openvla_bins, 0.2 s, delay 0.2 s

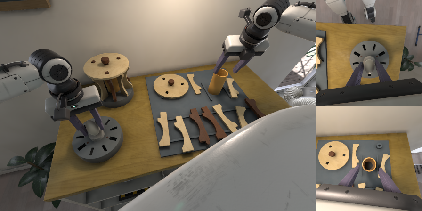R 290 -153 618, -1 34 94, 100 -2 2, 73. L -229 82 509, 0 64 77, -90 33 -27, 44. Base. Head -32 50. Camera 533, 0 -64 -77

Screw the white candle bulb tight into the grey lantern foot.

128 128 128 128 128 128 146 128 128 128 128 76 66 89 128 128 128 128 128
